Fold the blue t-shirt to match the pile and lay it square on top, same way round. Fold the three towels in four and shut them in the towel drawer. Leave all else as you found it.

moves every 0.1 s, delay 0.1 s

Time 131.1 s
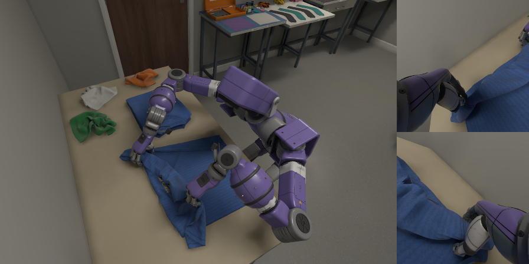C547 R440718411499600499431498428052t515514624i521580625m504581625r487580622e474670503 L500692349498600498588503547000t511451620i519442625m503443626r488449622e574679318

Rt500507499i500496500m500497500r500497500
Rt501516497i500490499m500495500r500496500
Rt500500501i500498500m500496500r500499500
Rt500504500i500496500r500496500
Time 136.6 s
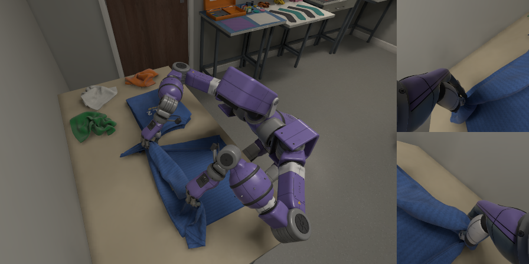C547 R449708423498600499420498440002t514544621i516560625m505562626r486565625e479666513 L499692349498600499588502547000t511451620i519442625m503443626r488449622e574679318

R510498504r502485494
R511498504
R511497503m500487494
R511497503r502484494
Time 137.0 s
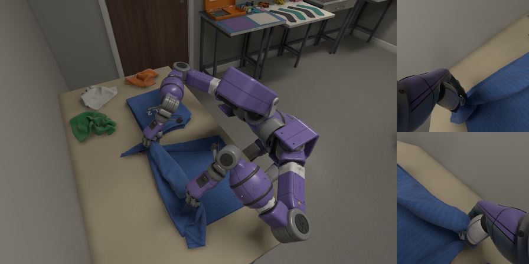C547 R451709424499600499420498440002t514544621i516560625m505562626r486567625e479666515 L499692349498600499588502547000t511451620i519442625m503443626r488449622e574679318

R511497503r502484494
R511497504
R511497504t506528485r501485494
R511497504
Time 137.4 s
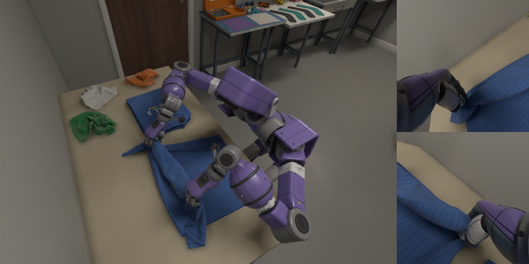C547 R453708425498600499420498440002t513544621i516560625m504562626r487567625e480667516 L499692349498600499588502547000t511451620i519442625m503443626r488449622e574679318

R512497504r501486495
R512497504i504476490r501487495
R511497503
R511498503
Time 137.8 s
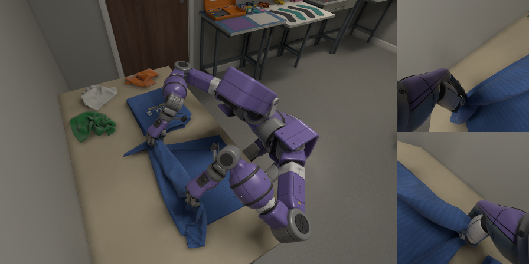C547 R455708426498600499420498440002t513545621i516560625m504563626r487568624e481667517 L499692349498600499588502547000t511451620i519442625m503443626r488449622e574679318

R511498504m500484493r501487495
R511498504r501488496
R511497504r501489496
R512497504
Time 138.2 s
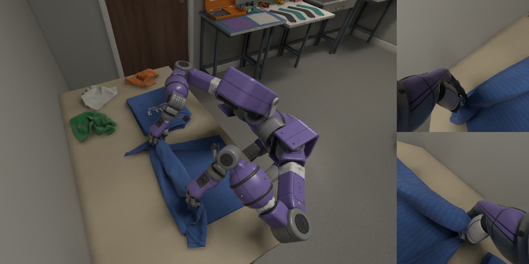C547 R458708427498600499420498440002t513545621i520560625m504565627r487568624e481667518 L499692349498600499588502547000t511451620i519442625m503443626r488449622e574679318

R512498504r501489496
R511498504r501489496
R511498503r501490496
R511498503
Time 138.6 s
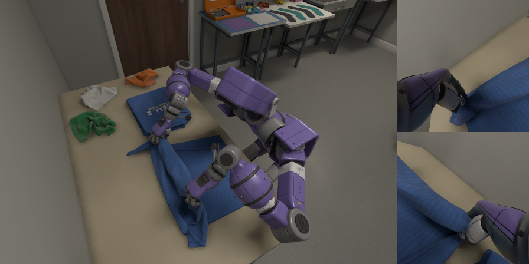C547 R460708428498600499420498440002t513545621i520560625m504565627r487569623e482667520 L499692349498600499588502547000t511451620i519442625m503443626r488449622e574679318

R511498504r500491497
R511498504r500492497
R512497504
R512497504
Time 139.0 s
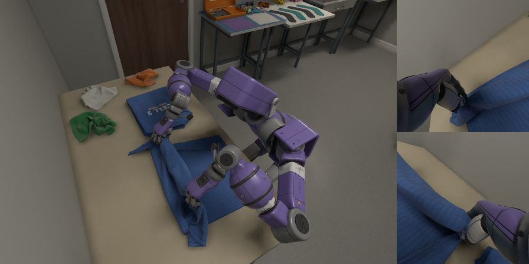C547 R462708429498600499420498440002t513545621i520560625m504565627r487570623e483667521 L499692349498600499588502547000t511451620i519442625m503443626r488449622e574679318

R511498504r500492498
R511498504
R511498504
R511497504
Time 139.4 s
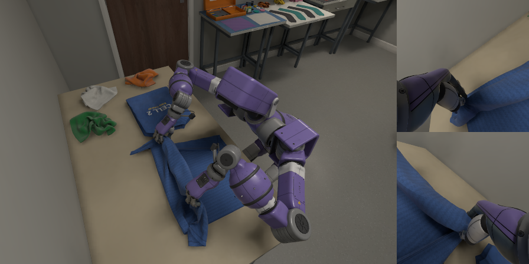C547 R464708431498600499420498440002t513545621i520560625m504565627r487571623e483667522 L499692349498600499588502547000t511451620i519442625m503443626r488449622e574679318

R511498504
R512498504
R511498504
R511497504r501491497
